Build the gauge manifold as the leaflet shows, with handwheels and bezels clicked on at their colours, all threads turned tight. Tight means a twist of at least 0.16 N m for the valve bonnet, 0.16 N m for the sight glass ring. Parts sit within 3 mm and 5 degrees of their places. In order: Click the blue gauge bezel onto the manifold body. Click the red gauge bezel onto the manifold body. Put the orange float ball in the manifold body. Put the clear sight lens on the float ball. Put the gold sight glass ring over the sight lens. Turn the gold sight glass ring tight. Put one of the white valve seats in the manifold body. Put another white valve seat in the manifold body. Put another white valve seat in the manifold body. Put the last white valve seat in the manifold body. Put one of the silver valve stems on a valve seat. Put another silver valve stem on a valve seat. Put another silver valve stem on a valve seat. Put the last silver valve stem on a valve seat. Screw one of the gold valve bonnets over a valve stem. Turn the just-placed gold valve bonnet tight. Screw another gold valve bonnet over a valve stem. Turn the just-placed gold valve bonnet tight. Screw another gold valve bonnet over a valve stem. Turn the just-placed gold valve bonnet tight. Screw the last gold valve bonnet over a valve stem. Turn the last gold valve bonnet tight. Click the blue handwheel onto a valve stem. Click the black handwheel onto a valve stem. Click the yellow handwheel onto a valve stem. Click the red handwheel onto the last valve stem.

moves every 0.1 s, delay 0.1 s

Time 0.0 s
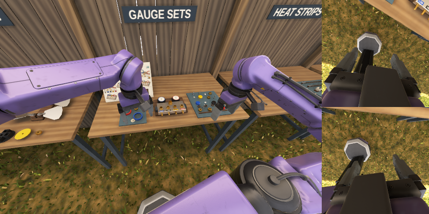C546 R570595329500600500592500539094e625569272 L476589321500600500592500539094e417529262

hold
B500500497
B500500489
B500500476
R501500499 B500500463
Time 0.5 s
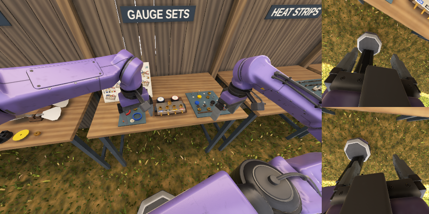C546 R570595329500600500592500539094e625569272 L476589321500600500592500539094e417529262

R502500499 L502500500 B500500452
B500500443
B500500434
B500500426
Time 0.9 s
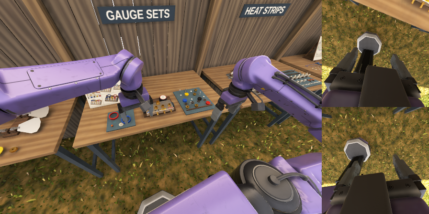C546 R570595329500600500592500539094e623569275 L476589321500600500592500539094e416529260

R501500499 L501499500 B500500421
B500500418
B500500416
L500500499 B500500415
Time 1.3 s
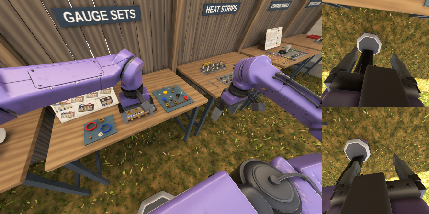C546 R570595329500600500592500539094e625569272 L476589321500600500592500539094e417529262

B500500417
B500500421
B500500427
B500500435
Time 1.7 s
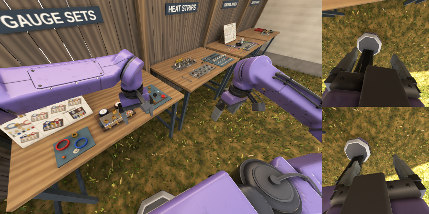C546 R570595329500600500592500539094e625569272 L476589321500600500592500539094e417529262

R499499500 B500500444
B500500453
B500500464
R498500500 B500500476
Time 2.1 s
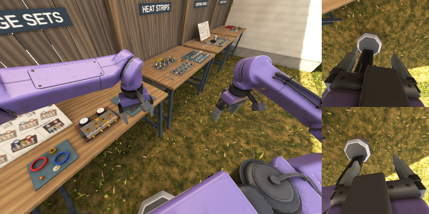C546 R570595329500600500592500539094e624569272 L476589321500600500592500539094e417529262

L498500500 B500500489
R498500501 B504500497
B514500501
B527500501
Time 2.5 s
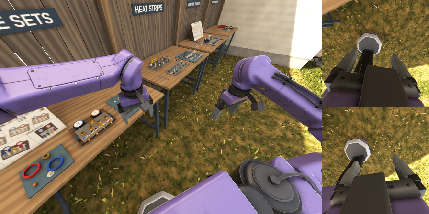C546 R570595329500600500592500539094e624569274 L476589322500600500592500539094e416529263

B539500500
B549500500
B558500500
B565500500
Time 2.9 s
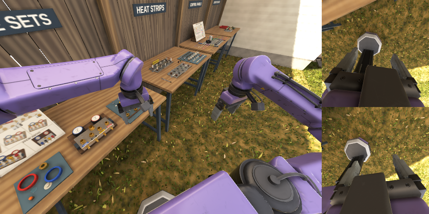C546 R570595329500600500592500539094e624569273 L476589321500600500592500539094e417529262

R499500500 L499500500 B569500499
B571500499
B570500499
B567500500
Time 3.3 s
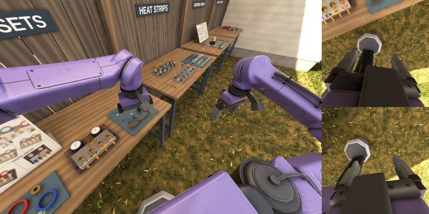C546 R570595329500600500592500539094e625569272 L476589321500600500592500539094e417529262

B562500500
B554500500
B545500499
B534500500
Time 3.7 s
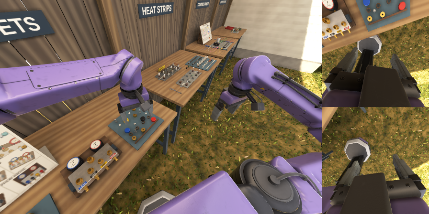C546 R570595329500600500592500539094e625569271 L476589321500600500592500539094e417529261

B522500500
hold
B502500508
B499500521
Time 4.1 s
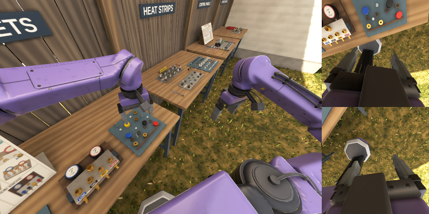C546 R570595329500600500592500539094e625569272 L476589321500600500592500539094e417529261

B500500538
R497500502 L497501501 B500500552
R496500503 L496501502 B500500564
B500500573
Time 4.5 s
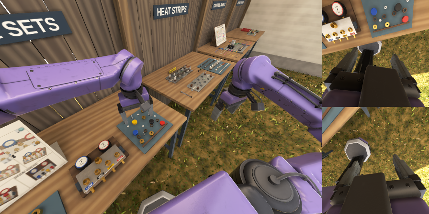C546 R570595329500600500592500539094e624569272 L476589321500600500592500539094e417529261

L499499498 B500500577
R500499498 B500500578
B500500574
B500500568
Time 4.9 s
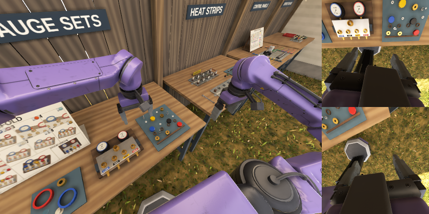C546 R569595329500600500592500539094e624569273 L476589321500600500592500539094e417529262

B500500559
B500500547
B500500531
B500500515
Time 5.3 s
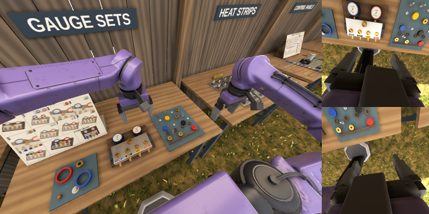C546 R570595329500600500592500539094e625569273 L476589321500600500592500539094e417529262

R502500499 L502500500
hold
hold
hold
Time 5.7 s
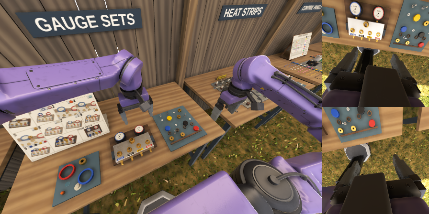C546 R570595329500600500592500539094e624569273 L476589321500600500592500539094e416529262

hold
L490501494500500500488
L479503488
L465508481
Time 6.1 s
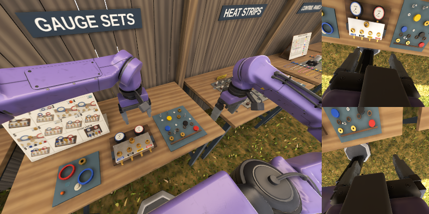C546 R570595329500600500592500539094e624569272 L473590319500600500592500539082e414528260

L454514476
L449523473
L450529473
L453534473
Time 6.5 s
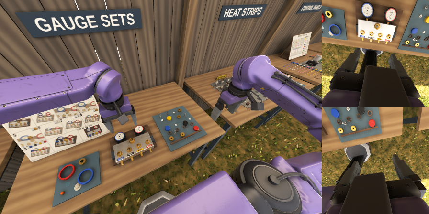C546 R570595329500600500592500539094e625569273 L457596311500600501592499539082e399531251

L454536474
L452533473
L450528472
L448525472
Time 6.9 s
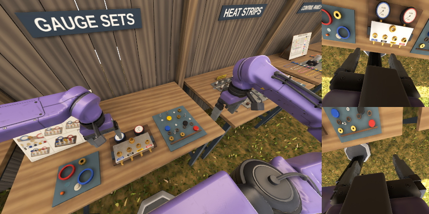C546 R570595329500600500592500539094e624569272 L440608302500600500592500539082e385537240

L448526472
L450529473
L452533474
L454538475
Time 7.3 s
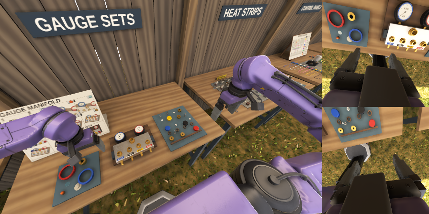C546 R570595329500600500592500539094e625569273 L423618292501600500592499539082e376544225

L457542477
L462547480
L468551483
L475552487
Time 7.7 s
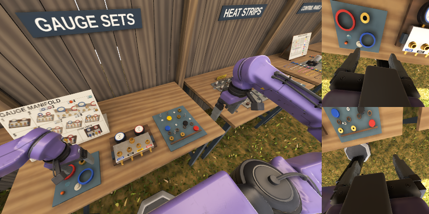C546 R570595329500600500592500539094e625569273 L409634285501600500592499539082e371554215

L482549491
L490542495
L495533497
L498522499
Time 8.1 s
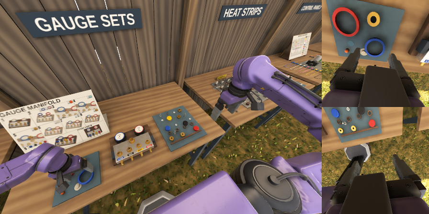C546 R570595329500600500592500539094e625569273 L404650283500600500592500539082e369559215

L499513500
L500506500
L500503500
hold
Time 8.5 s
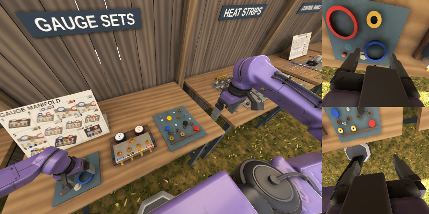C546 R570595329500600500592500539094e625569273 L404653282500600500592500539082e369560216

L500501500
hold
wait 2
L501505500500501500500
L501511499
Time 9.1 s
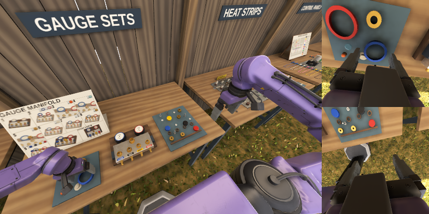C546 R570595329500600500592500539094e625569273 L404654283500600500592500539082e369560217

L501514499
L500513499
L500509500
hold
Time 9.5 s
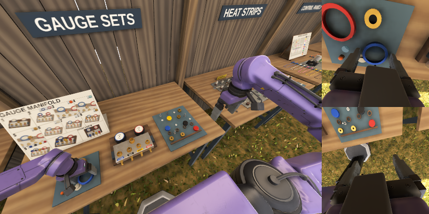C546 R570595329500600500592500539094e625569273 L404659282500600500592500538082e369561219

L500502501
hold
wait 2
L500500499500500500460
L500500499500500500460
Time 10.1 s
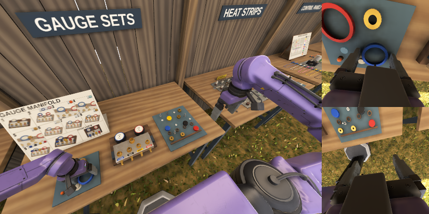C546 R570595329500600500592500539094e625569273 L404659282500600500592500538082e369561219

L500500500500500500460
L500500500500500500490
L500498500500500500490
L500490500500500500490
L501479503
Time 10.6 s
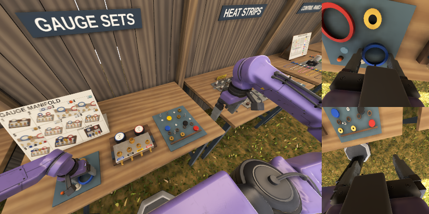C546 R570595329500600500592500539094e625569273 L404659282500600500592500538069e369561219

L506467511
L513461521
L520464533
L526472543
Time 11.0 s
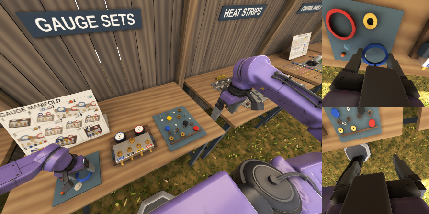C546 R570595329500600500592500539094e625569273 L407648287500600500592500538069e371556222

L530482549
L532490551
L532495552
L532499552
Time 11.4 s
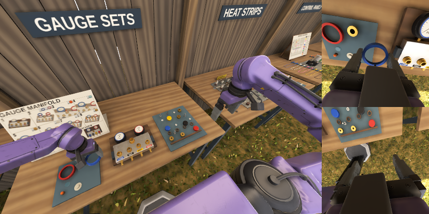C546 R570595329500600500592500539094e624569272 L417641303499600499592501539069e378551241

L532501552
L531503552
L529504548
L525506543
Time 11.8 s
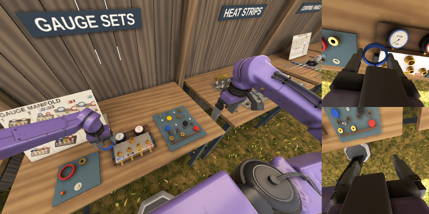C546 R570595329500600500592500539094e624569273 L428641321500600499592501539069e389554258

L519509533
L513512524
L506512513
L502510505
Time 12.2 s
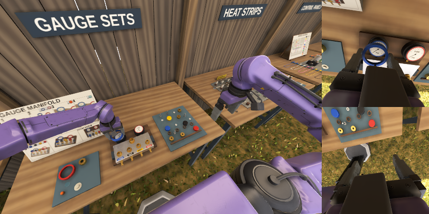C546 R570595329500600500592500539094e624569272 L435645332500600499592500538069e396558266

L499506501
hold
L499502500
L500501500
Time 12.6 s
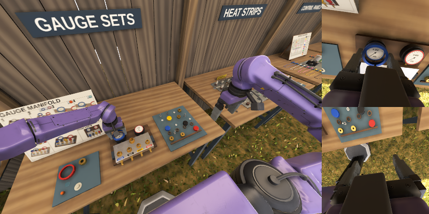C546 R570595329500600500592500539094e625569273 L435647333500600500592500538069e396559267

hold
hold
hold
L500503499
L500505499
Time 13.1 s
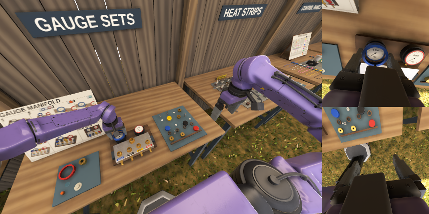C546 R570595329500600500592500539094e625569273 L435647333500600500592500538069e397559267

L500508499
L500507500
hold
hold
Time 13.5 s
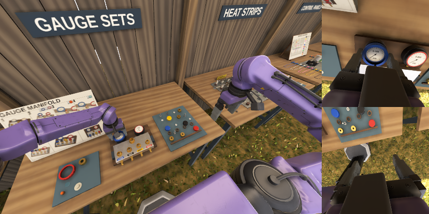C546 R570595329500600500592500539094e625569273 L435650333500600500592500538069e397560267

hold
L500504500
L500509500
L500512500
L500511500
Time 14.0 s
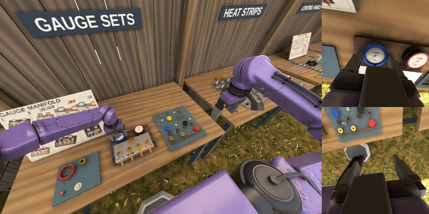C546 R570595329500600500592500539094e624569273 L435651333500600500592500539069e397561268

L500513499
L500515499
hold
hold
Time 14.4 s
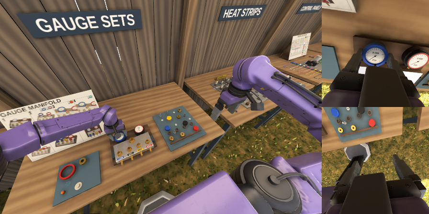C546 R570595329500600500592500539094e624569274 L435652334500600501592500539069e396562269

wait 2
L500507500
L500502500
L500499500
L500497500
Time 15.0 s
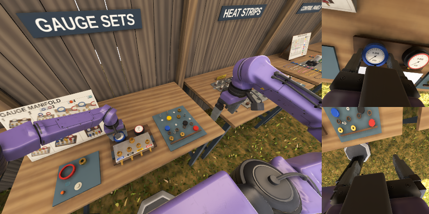C546 R570595329500600500592500539094e624569273 L435651333500600501592500539069e397561268

hold
hold
L500497500500500500513
hold
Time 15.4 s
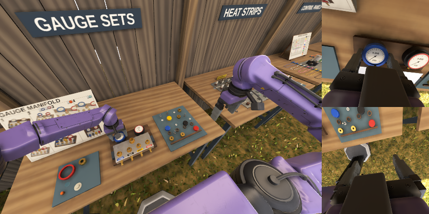C546 R570595329500600500592500539094e625569273 L436651333500600500592500539070e397561267

hold
hold
L499499499
L498491498
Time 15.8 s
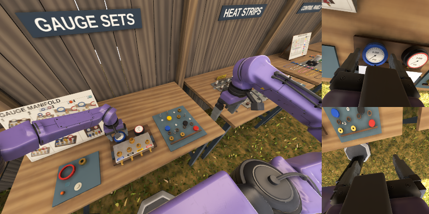C546 R570595329500600500592500539094e624569273 L436651333500600500592500539082e397561267

L495481495500499500500
L483476486500498500500
L469478475500497500500
L457485466500497500500
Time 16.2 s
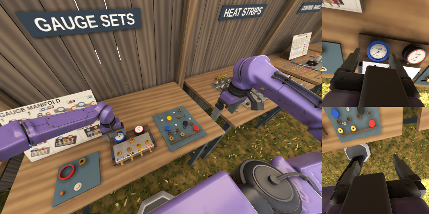C546 R570595329500600500592500539094e624569272 L430644329500600500592500540082e391556262

L452490462500497500500
L451495460499497500500
L451497460499497500500
L451499460499497500500
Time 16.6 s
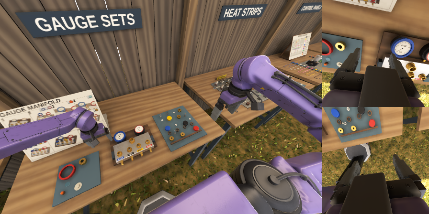C546 R570595329500600500592500539094e625569273 L414641316500600501590500544082e380553246

L451500461499497500500
L451502460499497500500
L450504460499497500500
L451507460499497501500
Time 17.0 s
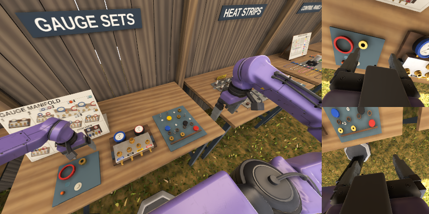C546 R570595329500600500592500539094e625569273 L397641302501600500588499547082e372554228

L452510462500497501500
L457515466499497501500
L463520471499497500500
L474524479499497500500
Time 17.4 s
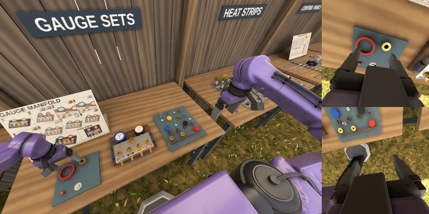C546 R570595329500600500592500539094e625569273 L381646290500600500586499550082e369559214

L484524488
L493519494
L498513498
hold
